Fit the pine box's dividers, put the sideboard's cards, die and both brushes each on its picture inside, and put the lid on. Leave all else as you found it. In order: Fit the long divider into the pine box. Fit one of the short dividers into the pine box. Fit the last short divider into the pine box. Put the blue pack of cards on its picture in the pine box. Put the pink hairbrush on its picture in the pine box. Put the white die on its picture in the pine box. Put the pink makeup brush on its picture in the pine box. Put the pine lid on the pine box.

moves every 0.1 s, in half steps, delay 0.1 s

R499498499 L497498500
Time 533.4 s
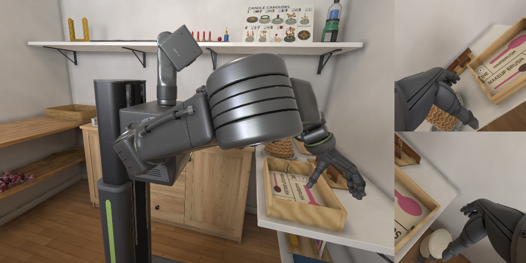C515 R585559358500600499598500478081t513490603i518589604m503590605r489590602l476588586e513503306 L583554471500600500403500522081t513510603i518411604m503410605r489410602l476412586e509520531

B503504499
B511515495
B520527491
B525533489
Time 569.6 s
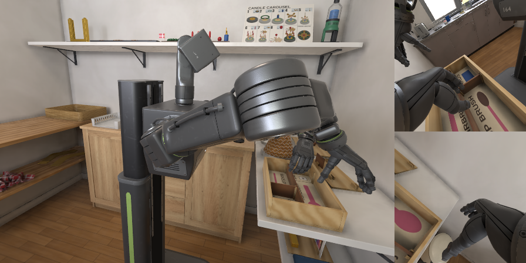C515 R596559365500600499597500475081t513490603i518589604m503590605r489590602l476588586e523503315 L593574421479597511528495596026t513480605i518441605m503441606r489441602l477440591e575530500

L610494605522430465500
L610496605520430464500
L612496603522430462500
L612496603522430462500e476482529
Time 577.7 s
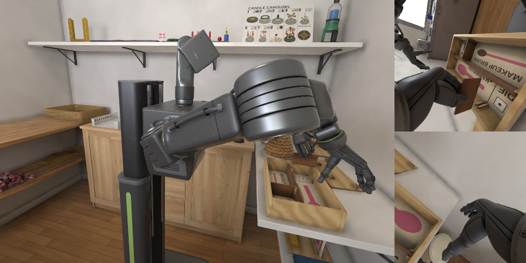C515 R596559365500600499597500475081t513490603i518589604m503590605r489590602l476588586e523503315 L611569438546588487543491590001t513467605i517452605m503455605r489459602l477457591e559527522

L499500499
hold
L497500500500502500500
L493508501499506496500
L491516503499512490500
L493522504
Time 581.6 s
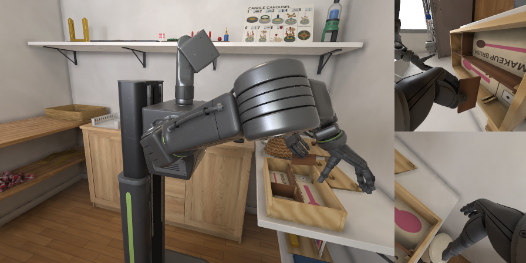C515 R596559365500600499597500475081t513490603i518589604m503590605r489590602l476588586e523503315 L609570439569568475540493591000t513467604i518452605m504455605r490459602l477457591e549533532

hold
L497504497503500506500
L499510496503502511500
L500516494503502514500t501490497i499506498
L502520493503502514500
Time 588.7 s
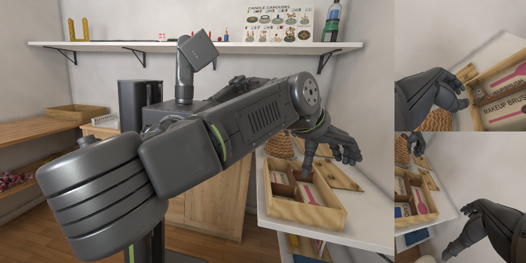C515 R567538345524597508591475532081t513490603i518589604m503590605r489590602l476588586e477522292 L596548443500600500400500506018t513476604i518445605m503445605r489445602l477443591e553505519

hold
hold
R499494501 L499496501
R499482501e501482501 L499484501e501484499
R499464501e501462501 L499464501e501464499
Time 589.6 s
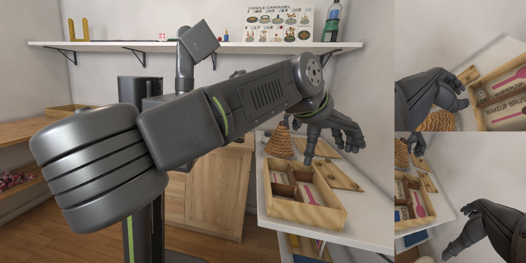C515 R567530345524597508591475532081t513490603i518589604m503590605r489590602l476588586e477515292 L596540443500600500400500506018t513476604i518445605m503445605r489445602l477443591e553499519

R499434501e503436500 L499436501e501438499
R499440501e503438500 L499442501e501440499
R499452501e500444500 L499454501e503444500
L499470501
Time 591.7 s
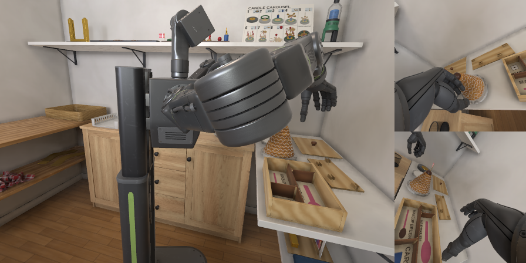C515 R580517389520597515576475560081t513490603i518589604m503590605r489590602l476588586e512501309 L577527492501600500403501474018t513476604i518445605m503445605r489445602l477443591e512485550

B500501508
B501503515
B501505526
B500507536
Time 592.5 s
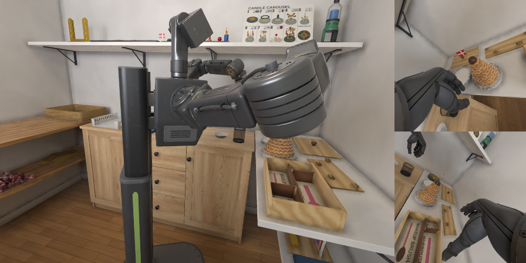C515 R585517412517597518566475571081t513490603i518589604m503590605r489590602l476588586e531501323 L566527513500600500409500459018t513476604i518445605m503445605r489445602l477443591e492484560

B500515573
B500515578
B501516581
B500517584
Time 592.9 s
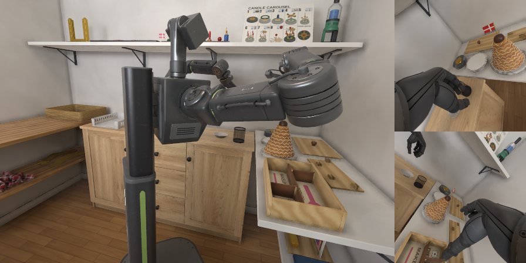C515 R587517443513597522550475583081t513490603i518589604m503590605r489590602l476588586e551501344 L546528537500600500419500441018t513476604i518445605m503445605r489445602l477443591e465485568

B500518585
B500517585
B500517583
B500516580
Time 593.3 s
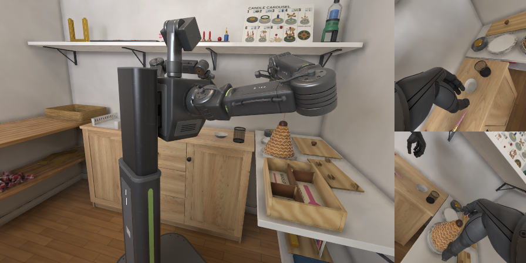C515 R580517479507597524528475593081t513490603i518589604m503590605r489590602l476588586e570501374 L518528561500600500436500423018t513476604i518445605m503445605r489445602l477443591e431485570

B500515577
B500514572
B501513566
B501512559
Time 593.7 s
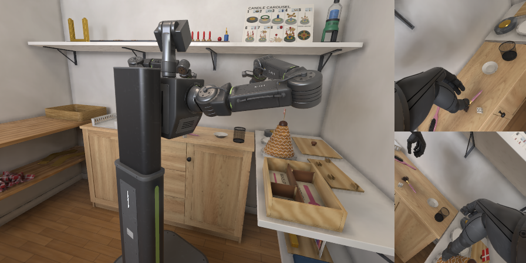C515 R566517509502597525506475597081t513490603i518589604m503590605r489590602l476588586e580501405 L487528575500600500455500411018t513476604i518445605m503445605r489445602l477443591e401485565

B500511551
B500509542
B500507533
B501504524
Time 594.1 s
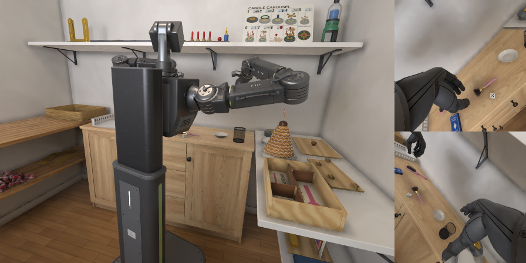C515 R553517527498597525492475596081t513490603i518589604m503590605r489590602l476588586e582501426 L465528581500600500469500405018t513476604i518445605m503445605r489445602l477443591e381485558

B500503514
hold
hold
hold
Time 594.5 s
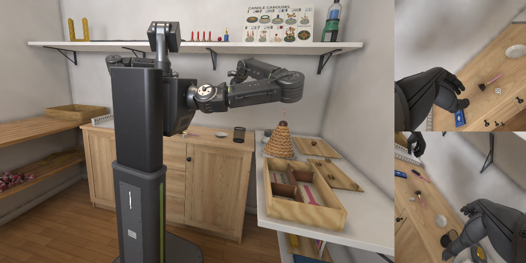C515 R549517533497597525487475596081t513490603i518589604m503590605r489590602l476588586e582501433 L458528582500600500474500404018t513476604i518445605m503445605r489445602l477443591e375485555

hold
hold
hold
B502504506
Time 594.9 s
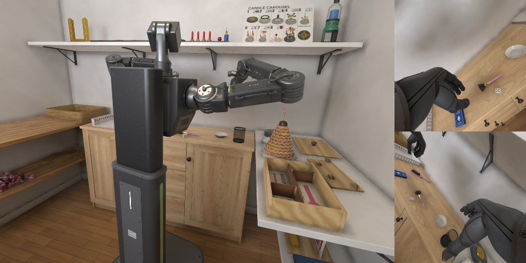C515 R549517532497597525487475596081t513490603i518589604m503590605r489590602l476588586e582501433 L458528582500600500474500404018t513476604i518445605m503445605r489445602l477443591e375485555

B507512517
B512522532
B517531545
B521540557
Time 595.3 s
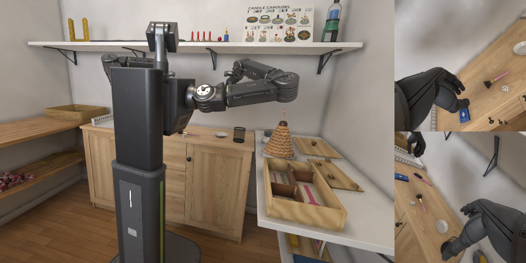C515 R541517543495597525481474595081t513490603i518589604m503590605r489590602l476588586e580501443 L447527586499600501480501402018t513476604i518445605m503445605r489445602l477443591e368485555

B524547567
B525552573
B526554577
B527555577
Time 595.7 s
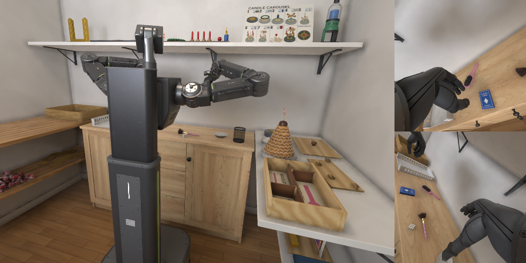C515 R508517577490597523463475590081t513490603i518589604m503590605r489590602l476588586e568501483 L408528601500600500499500400018t513476604i518445605m503445605r489445602l477443591e339485554

B526553575
B524549570
B522543562
B518535551
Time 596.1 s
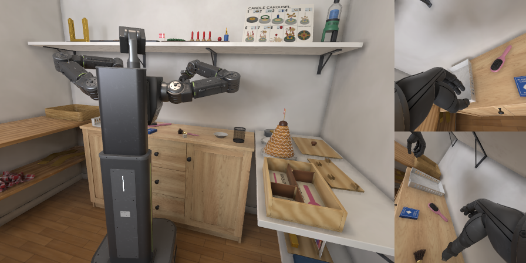C515 R466517604486597520445475580081t513490603i518589604m503590605r489590602l476588586e545501526 L363528606500600500520500402018t513476604i518445605m503445605r489445602l477443591e305485546

B514526538
B509516524
hold
hold
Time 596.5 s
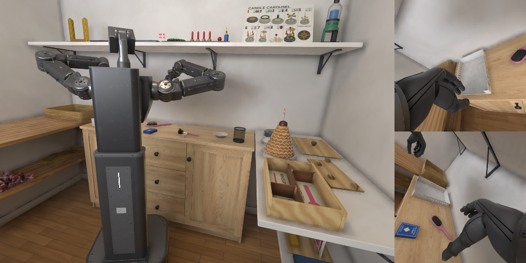C515 R445517613484597519437475574081t513490603i518589604m503590605r489590602l476588586e528501546 L342528605500600500530500405018t513476604i518445605m503445605r489445602l477443591e288484538

hold
hold
hold
hold
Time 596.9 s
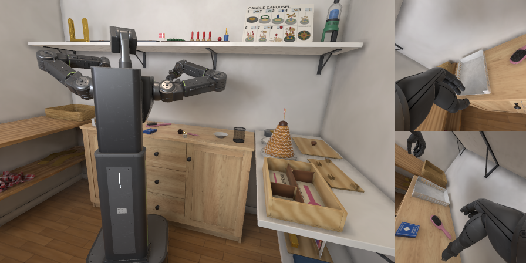C515 R447517612484597519438475574081t513490603i518589604m503590605r489590602l476588586e528501547 L344527605500600500530501404018t513476604i518445605m503445605r489445602l477443591e288485538

Lt500502501i500498501m500501499
Lt499509502i499489502m500508493r501505498l501502500
Lt499521502i497477502m501517478r501515487l503512495
Lt500529499i496471498m502517465r502522470l506523481
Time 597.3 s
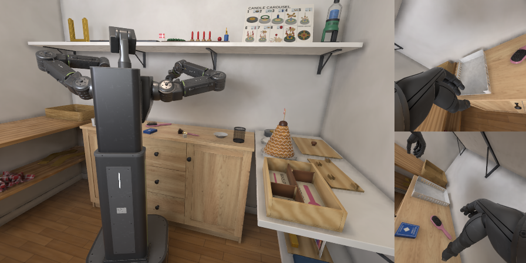C515 R446517613484597519438475574081t513490603i518589604m503590605r489590602l476588586e528501547 L343528605500600500530500404024t512481606i517438607m503451601r490448600l477444591e288485538

Lt500525497i496478496m501508468r502516463l505522466
Lm501501483r501505472l502510467
Lt500507498m500500494r500499484l500502481
Lm500500497
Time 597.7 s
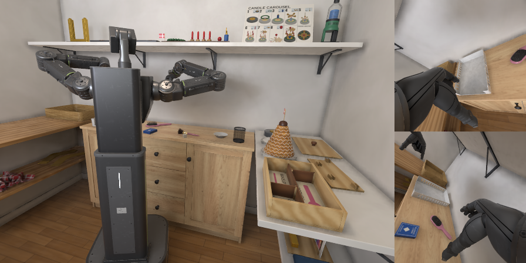C515 R446517613484597519438475574081t513490603i518589604m503590605r489590602l476588586e528501547 L343528606500600500530500404058t512509604i513413605m505464566r492467561l482468555e288485538

Ll500499497
Lr500500498
Lr500500499
L507504499500506500500
L517512500500514500500e504496504
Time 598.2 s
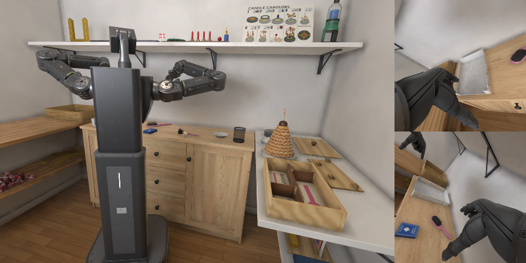C515 R446517613484597519438475574081t513490603i518589604m503590605r489590602l476588586e528501547 L343528605500600500530500404060t512511603i513413604m505464563r492466556l482467551e288485538

L532526505500528500500e508492509
L549540508500542500500e511494517
L565552509500556500500e509508530
L576562512500566500500e508524543
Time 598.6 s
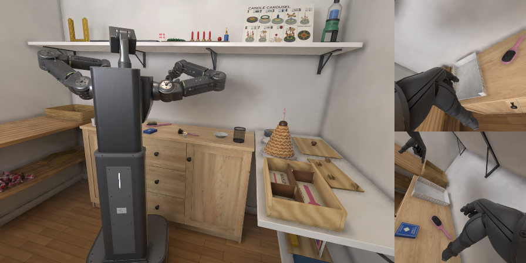C515 R446517613484597519438475574081t513490603i518589604m503590605r489590602l476588586e528501547 L348532607499600500515500401060t512511603i513413604m505464563r492466556l482467551e289484540

L583568514501572499500e512528550
L587572515501576499500e515532555
L590572515501576499500e522528560
L590572515500578497500
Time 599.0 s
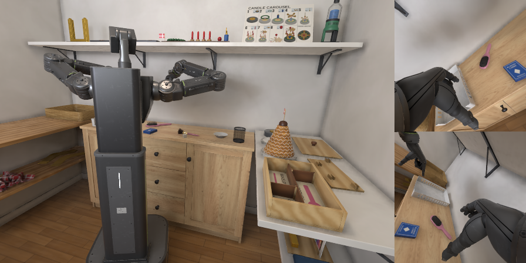C515 R446517613484597519438475574081t513490603i518589604m503590605r489590602l476588586e528501547 L359541609499600500482500402060t512511603i513413604m505464563r492466556l482467551e291487547

L590572515500578497500
L590572515500578497500
L590572515501576499500
L590572515501576499500e554536576
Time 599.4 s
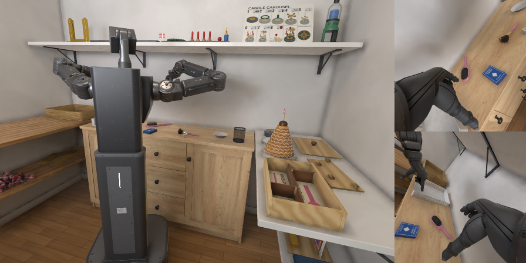C515 R446517613484597519438475574081t513490603i518589604m503590605r489590602l476588586e528501547 L373552611499600500444499417060t512511603i513413604m505464563r492466556l482467551e296491557

L590572515501576499500e560542576
L589572517501576499500
L589572517500576497500
L589572517500576497500
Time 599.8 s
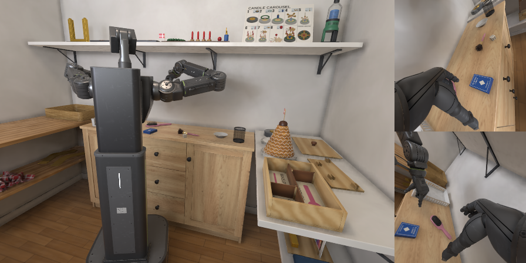C515 R446517613484597519438475574081t513490603i518589604m503590605r489590602l476588586e528501547 L389565614499600500413499450060t512511603i513413604m505464563r492466556l482467551e305497568

L589572517500576497500
L590572515500576497500
L583570511500572497500
L573570510500562497500e587588538
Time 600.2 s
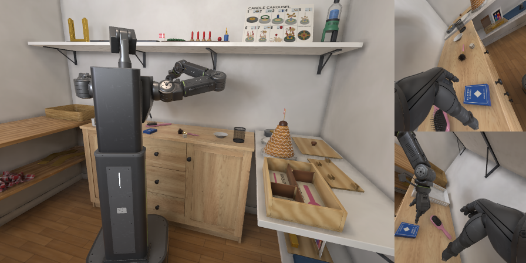C515 R446517613484597519438475574081t513490603i518589604m503590605r489590602l476588586e528501547 L403576617499600499401499488060t512511603i513413604m505464563r492466556l482467551e316511579

L552562505500546497500e569564525
L531554503
L514538500501514499500
L504522499
